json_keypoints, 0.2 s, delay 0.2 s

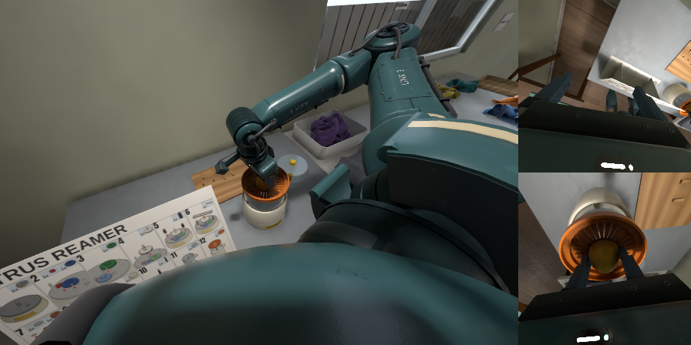R 323 -284 990, -1 -27 -96, 100 -7 1, 52. L 505 314 1252, 0 0 -100, 0 -100 0, 110. Base. Head -42 48. Camera 88 -53 1385, 50 -45 -74, -67 -74 0
{"right": {"points": [324.6, -252.1, 1105.5, 287.0, -281.8, 989.6, 359.1, -286.9, 990.1]}, "left": {"points": [505.0, 313.9, 1372.2, 505.0, 248.8, 1252.2, 504.9, 378.8, 1252.1]}, "base": [0.0, 0.0, 0.000], "head": [-0.734, 0.838]}

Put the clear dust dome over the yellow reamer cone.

{"right": {"points": [324.7, -252.1, 1104.6, 280.4, -281.3, 988.7, 366.0, -287.4, 989.3]}, "left": {"points": [505.2, 313.7, 1372.1, 505.2, 248.6, 1252.1, 505.1, 378.6, 1252.0]}, "base": [0.0, 0.2, 0.000]}
